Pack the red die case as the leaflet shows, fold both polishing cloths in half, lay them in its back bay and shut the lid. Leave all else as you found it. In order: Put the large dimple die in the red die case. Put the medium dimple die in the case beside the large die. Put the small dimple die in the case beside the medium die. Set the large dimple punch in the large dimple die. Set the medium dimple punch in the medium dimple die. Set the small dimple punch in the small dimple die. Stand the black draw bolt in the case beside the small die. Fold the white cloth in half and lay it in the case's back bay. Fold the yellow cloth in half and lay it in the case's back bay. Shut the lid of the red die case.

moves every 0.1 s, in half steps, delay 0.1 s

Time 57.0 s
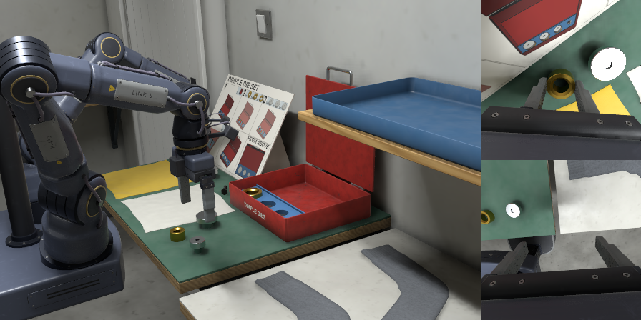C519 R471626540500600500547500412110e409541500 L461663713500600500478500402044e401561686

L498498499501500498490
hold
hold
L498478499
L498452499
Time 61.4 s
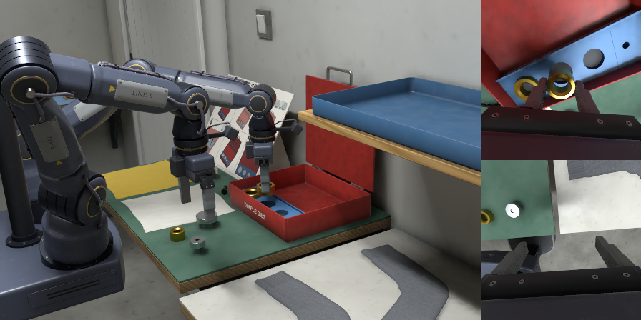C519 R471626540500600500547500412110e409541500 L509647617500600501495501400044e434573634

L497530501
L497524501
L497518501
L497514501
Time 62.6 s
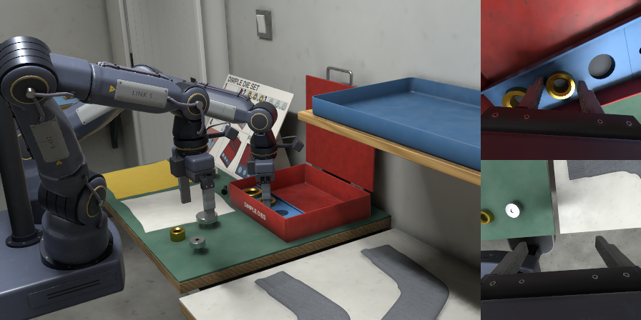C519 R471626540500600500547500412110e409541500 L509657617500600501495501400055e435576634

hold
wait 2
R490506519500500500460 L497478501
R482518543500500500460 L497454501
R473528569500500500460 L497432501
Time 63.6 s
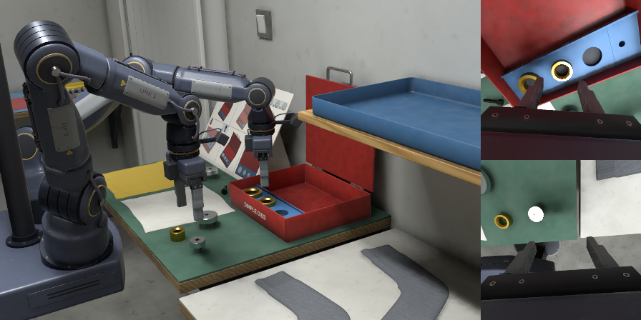C519 R464635559500600499547500412075e417535512 L508640618500600501496501400055e431569635

R459542598 L418472549500488500500
R462540598 L408486558500488500500
R465538592 L406492559500488500500
R473530574e512496592 L407494557499488502500
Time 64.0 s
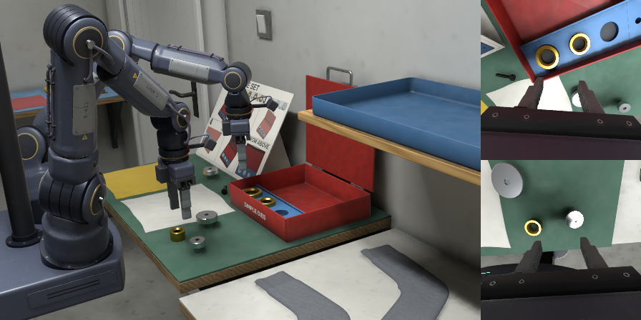C519 R456644580500600499547499412062e424531534 L492632628501600501503501400055e418553644

R481520549e503500563 L408494555499488502500
R489508526 L408492555500488500500
L409492554500490500500
L407494557499488502500
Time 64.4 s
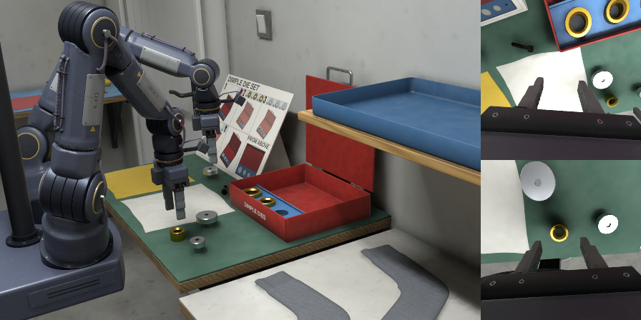C519 R452649592500600500547499412062e426530548 L472631641501600500512500401055e400541652

L408494555501488503500
L409492556501488503500
L407492557500488500500
R498500499 L407494557500488500500
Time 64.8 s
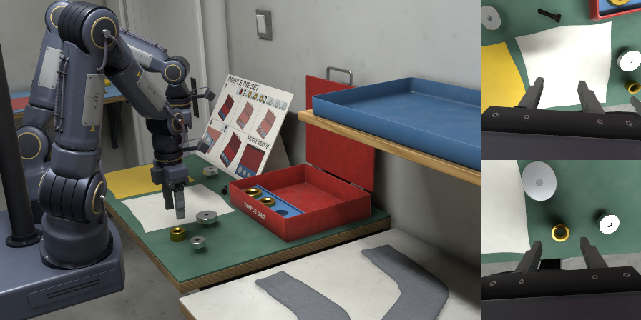C519 R452649592500600500547500412062e426530548 L452630653500600500521500402055e382535658

L409494556501490503500
L410492555501490503500
L408492555500488500500
L408494555500488500500
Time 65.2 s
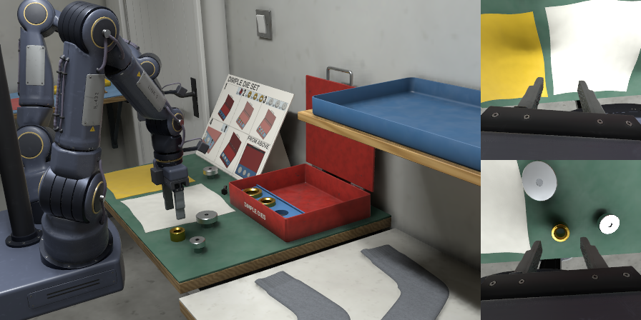C519 R452649592500600500547500412062e426530548 L432629666500600500530500405055e363533661

L409494556499488502500
L409492556499488502500
L410492555502488501500
L409494554502488501500
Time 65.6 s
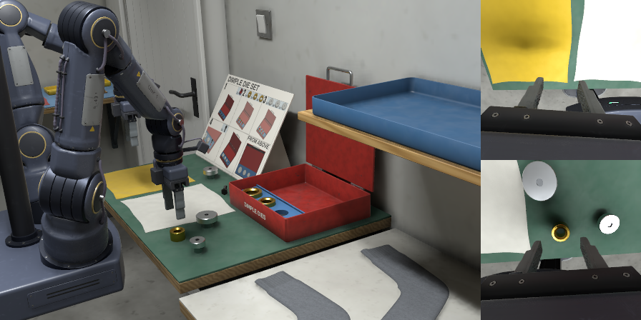C519 R452649592500600500547500412062e426530549 L412628678501600499538499408055e345533659

L415494550502490501500
L434494540502492501500
L457496525499494502500
L477498513
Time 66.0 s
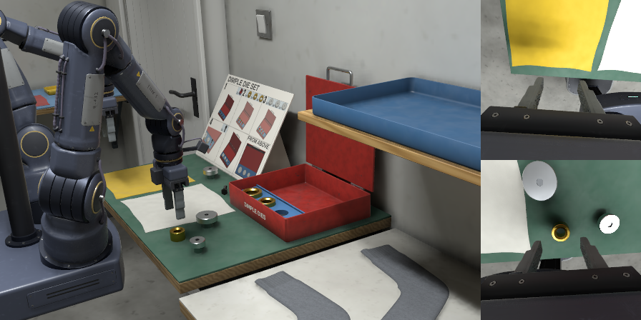C519 R452649592500600500547500412062e426530549 L394627689501600500545500411055e332535654

hold
hold
L501498498
hold
hold
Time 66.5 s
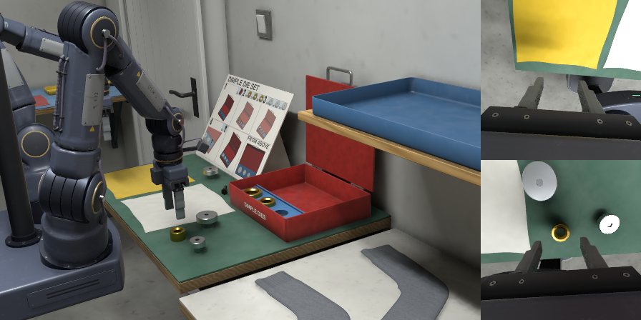C519 R452649592500600500547500412062e426530549 L391626691500600499547499412055e331535653

L502498496
hold
hold
L499500497
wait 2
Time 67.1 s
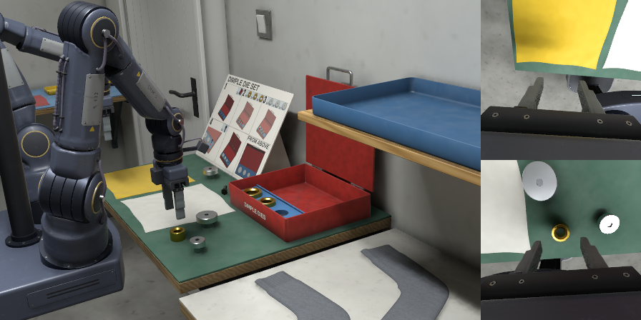C519 R452649592500600500547500412062e426530549 L392626691500600499547499412055e331535654

R501518498
R503538499500502500500
R500544500
R500540500
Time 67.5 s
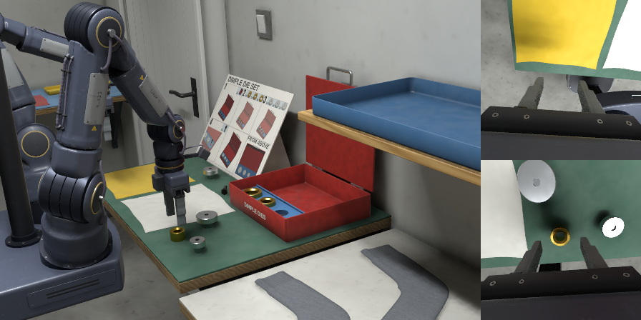C519 R452654592500600500546500411062e428531553 L392626691500600499547499412055e331535654

R501536498
R499530497500500500460
R499520497500500500460
R498508499500500500460
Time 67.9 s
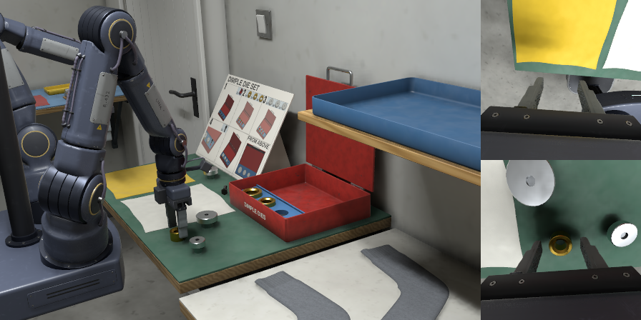C519 R452662592500600499546499411062e432534561 L392627691500600499547499412055e331535654

hold
R498498499502500501460
R499498497502500501460
R499498497500500500490
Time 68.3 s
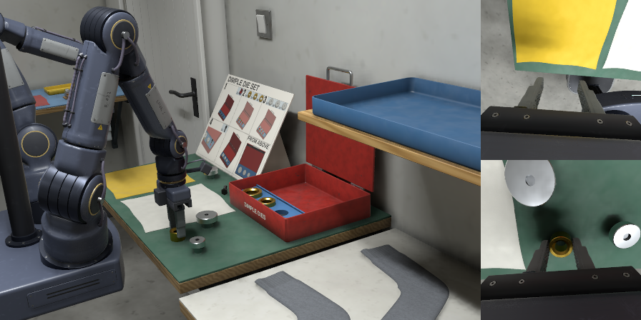C519 R452663592500600500546500411037e432534562 L392627691500600499547499412055e331535654

R499498497500500500490
R498498499500500500490
hold
hold
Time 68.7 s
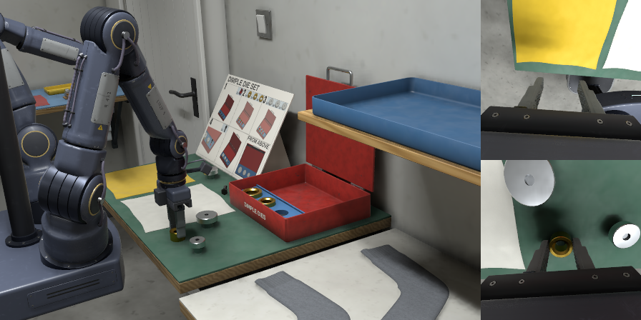C519 R452662592500600500546500411037e433534562 L392626691500600499547499412055e331535654

hold
R499478497
R501452498
R501424498
R503402499
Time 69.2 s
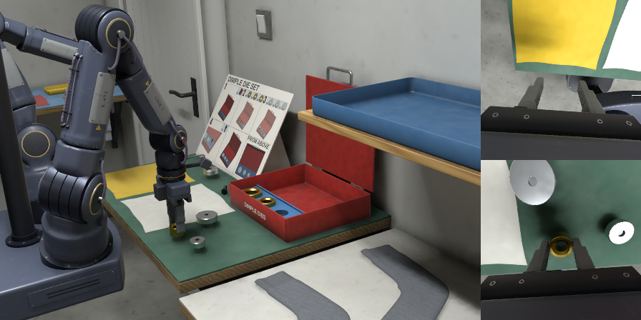C519 R452658592500600500546500411037e430532557 L392627691500600499547499412055e331535654

R521402502
R545416505
R574446510
R596472515
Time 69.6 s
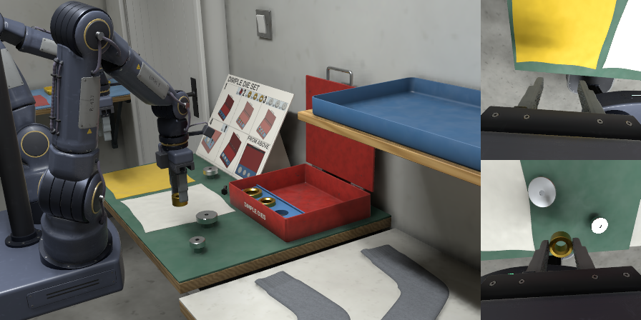C519 R457637593500600500546500411037e424530541 L392626691500600499547499412055e331535654

R605490515
R607498516
R610500515
R608500514
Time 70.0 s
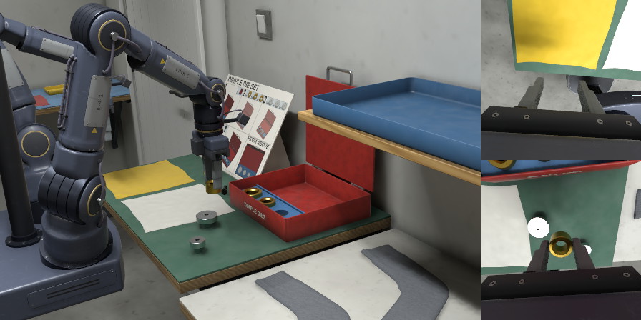C519 R480634596499600500546500411037e433533551 L392626691500600499547499412055e331535654

R605500515
R603502516
R595514512e556544548
R583528510
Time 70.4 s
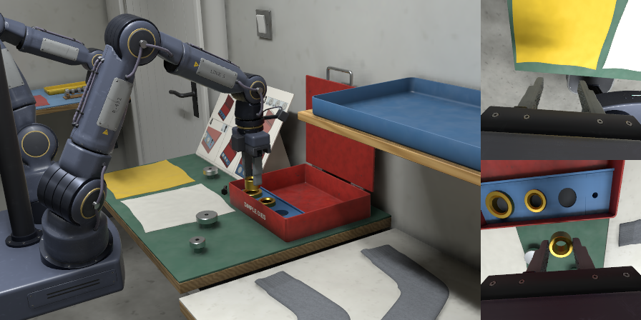C519 R503634600499600500546500411037e445540562 L392626691500600499547499412055e331535654

R554536508
R529536504
R509522500
hold
